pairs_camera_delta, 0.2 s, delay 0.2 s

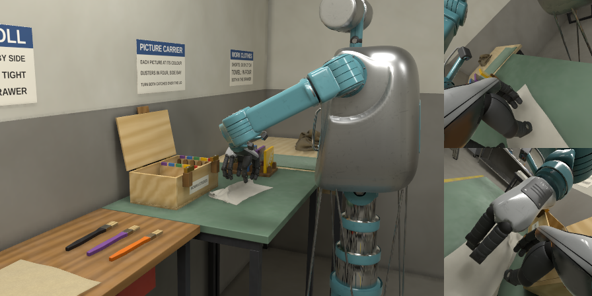R 47 104 1658, -1 98 18, -60 14 -79, 41, tips 15 19 124, 21 74 125, 4 75 125. L 106 113 1614, 0 98 18, -59 15 -79, 41, tips 15 -19 124, 21 -75 125, 4 -75 125. Base. Camera 465, 1 -98 -18

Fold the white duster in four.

R: position x=-5 y=+48 z=-5 rotation rx=+0.0 ry=+2.5 rz=+0.5 grip=-1 thumb thumb_x=+0 thumb_y=+0 thumb_z=+0 index index_x=+0 index_y=+0 index_z=+0 middle middle_x=+0 middle_y=+0 middle_z=+0 | L: position x=-8 y=+48 z=-7 rotation rx=+0.0 ry=+2.8 rz=+1.1 grip=+1 thumb thumb_x=+0 thumb_y=+0 thumb_z=+0 index index_x=+0 index_y=+0 index_z=+0 middle middle_x=+0 middle_y=+0 middle_z=+0 | base forward=+0 left=+0 turn_left=+0.0
